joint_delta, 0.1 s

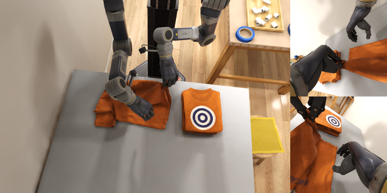R joints -19 23 11 87 28 -94 -58, 461 -33 901, -3 -2 -100, 30 95 -3, 45, tips 15 17 124, 21 77 126, 4 77 125, -13 77 121, -28 80 109. L joints -12 -7 -46 122 -51 -98 60, 330 58 948, 16 6 -98, -93 -33 -17, 0, tips 14 -38 124, 21 -50 126, 5 -48 125, -13 -47 121, -28 -49 109. Torso joints 655. Base. Camera 797 34 1890, -38 -6 -92, -13 99 -1

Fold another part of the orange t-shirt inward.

R496539483426517506440501t500500500i500500500m500500500r500500500l500500500 Lt507455473i496526486m500512493r500500500l500500500 B500500500
